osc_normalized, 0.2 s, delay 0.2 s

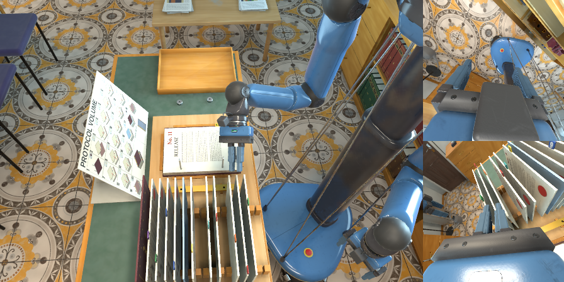R 453 -89 273, 42 73 -53, 73 -62 -28, 13. L 269 281 167, 0 0 -100, 0 -100 0, 94. Base. Camera 743 282 1105, -27 -49 -83, -88 48 1

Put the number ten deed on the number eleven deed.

[0.056, 0.259, 0.024, -0.163, -0.074, 0.145, 0.73, 0.000, 0.000, 0.000, 0.000, 0.000, 0.000, -1.00, 0.000, 0.000, 0.000]
